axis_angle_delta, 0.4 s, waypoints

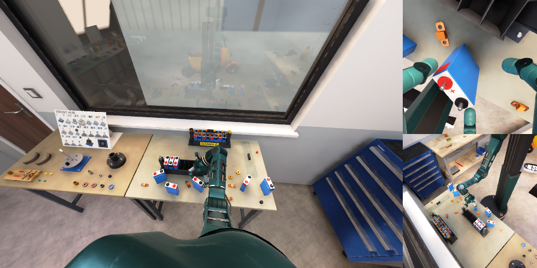R 404 261 958, -18 1 -98, 47 -88 -9, 94, tips 0 -55 153, 48 28 152, -48 28 153. Base. Head 34 46. Camera 97 45 1731, 57 39 -72, 56 -83 0

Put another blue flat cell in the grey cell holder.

position: 0.0 0.0 -0.6; rotation: 0.42 -0.63 0.65 0.6; gripper: 9.1; thumb: 0.0 0.3 0.0; index: -0.3 -0.1 0.0; middle: 0.2 -0.1 0.0
base: 0.0 0.0 0.0
